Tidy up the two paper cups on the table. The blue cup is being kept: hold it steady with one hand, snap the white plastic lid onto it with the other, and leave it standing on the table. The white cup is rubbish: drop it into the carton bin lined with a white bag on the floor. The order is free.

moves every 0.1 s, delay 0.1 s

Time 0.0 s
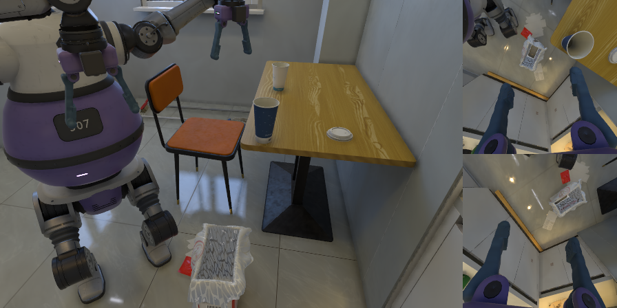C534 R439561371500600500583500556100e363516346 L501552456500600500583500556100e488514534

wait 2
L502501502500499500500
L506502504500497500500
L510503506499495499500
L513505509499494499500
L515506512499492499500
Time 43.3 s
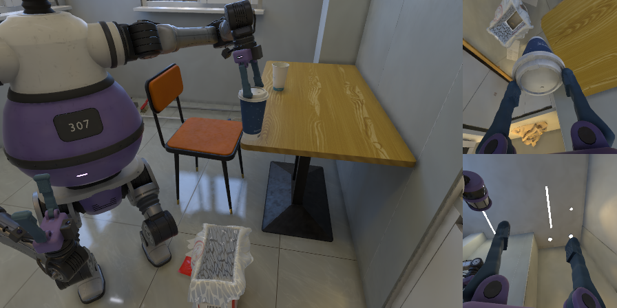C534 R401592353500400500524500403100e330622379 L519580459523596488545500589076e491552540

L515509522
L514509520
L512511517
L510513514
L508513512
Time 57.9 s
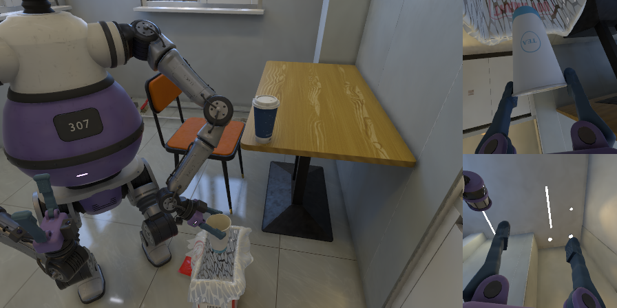C534 R401592353500400500524500403100e330622379 L492687416576565511486499599083e489596453

hold
hold
L500500500500500500517
hold
L500500500
hold
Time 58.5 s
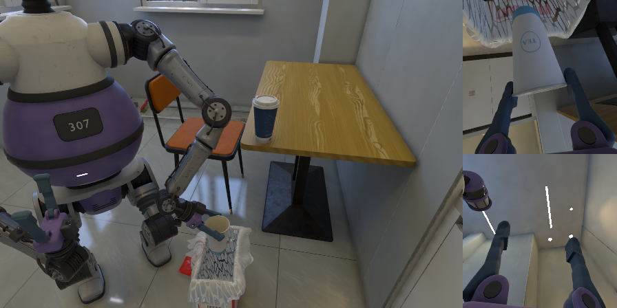C534 R401592353500400500524500403100e330622379 L491688416575565511486500599086e489597453

hold
hold
L500495500
L500486500
L500477500
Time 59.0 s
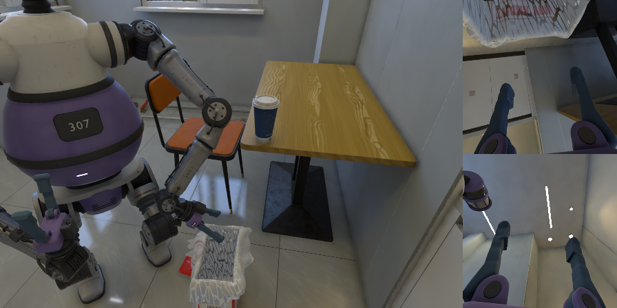C534 R401592353500400500524500403100e330622379 L491687416575565511486500599100e489596453

L501471500e514484502
L501469500e514483502
L500470500e512484503
L500474500
L500480500
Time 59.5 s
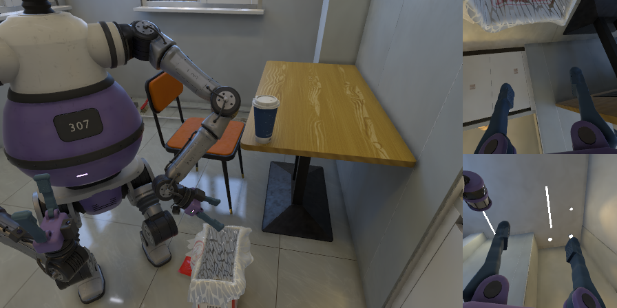C534 R401592353500400500524500403100e330622379 L491672416575565510487500599100e496588455

L500488500
L501494500
L500497500
hold
hold
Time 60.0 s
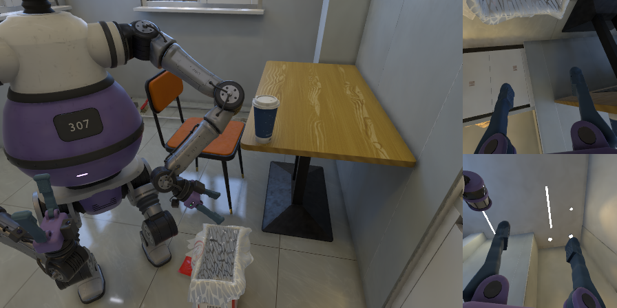C534 R401592353500400500524500403100e330622379 L491665416575565511486500599100e498585456

hold
hold
hold
hold
hold
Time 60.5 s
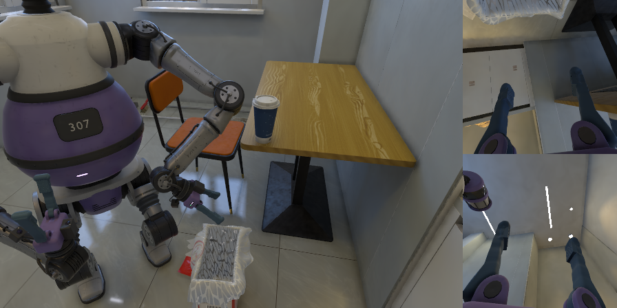C534 R401592353500400500524500403100e330622379 L491665416575565511486500599100e498585456

hold
hold
hold
hold
hold
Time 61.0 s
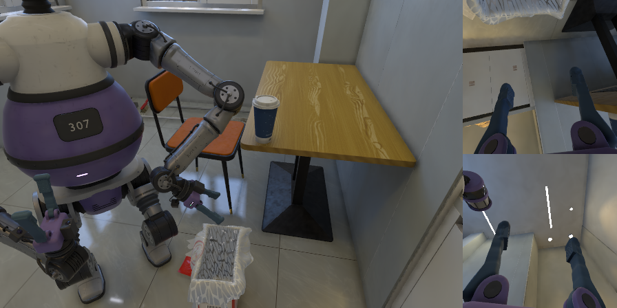C534 R401592353500400500524500403100e330622379 L491665416575565511486500599100e498585456

done
